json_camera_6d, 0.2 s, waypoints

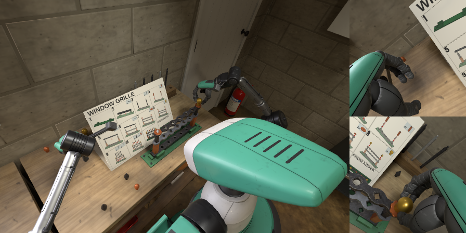R 128 -81 934, -16 70 70, -77 -53 36, 20, tips 15 30 124, 24 66 125, 6 64 125, -10 41 57, -22 42 51. L -330 130 652, -14 67 73, 70 59 -41, 39, tips 15 -20 124, 24 -74 126, 7 -74 125, -10 -40 66, -21 -39 59. Base. Camera 815, 15 -69 -71
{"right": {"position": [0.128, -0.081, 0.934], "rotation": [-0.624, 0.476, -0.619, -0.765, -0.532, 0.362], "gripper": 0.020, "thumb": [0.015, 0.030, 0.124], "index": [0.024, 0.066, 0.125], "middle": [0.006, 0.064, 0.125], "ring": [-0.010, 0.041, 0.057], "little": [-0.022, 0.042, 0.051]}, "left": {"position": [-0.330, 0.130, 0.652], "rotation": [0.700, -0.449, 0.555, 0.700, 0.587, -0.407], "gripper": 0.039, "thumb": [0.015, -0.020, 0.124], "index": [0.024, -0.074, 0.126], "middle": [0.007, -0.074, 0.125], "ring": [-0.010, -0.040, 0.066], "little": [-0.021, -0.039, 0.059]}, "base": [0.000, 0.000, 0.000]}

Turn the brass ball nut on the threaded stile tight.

{"right": {"position": [0.128, -0.082, 0.933], "rotation": [-0.907, 0.181, -0.381, -0.393, -0.691, 0.606], "gripper": 0.005, "thumb": [0.017, 0.042, 0.120], "index": [0.022, 0.060, 0.123], "middle": [0.006, 0.059, 0.123], "ring": [-0.010, 0.043, 0.056], "little": [-0.022, 0.041, 0.051]}, "left": {"position": [-0.330, 0.131, 0.652], "rotation": [0.700, -0.449, 0.555, 0.700, 0.588, -0.407], "gripper": 0.039, "thumb": [0.015, -0.020, 0.124], "index": [0.024, -0.074, 0.126], "middle": [0.007, -0.074, 0.125], "ring": [-0.010, -0.041, 0.065], "little": [-0.021, -0.038, 0.059]}, "base": [0.000, 0.000, 0.000]}
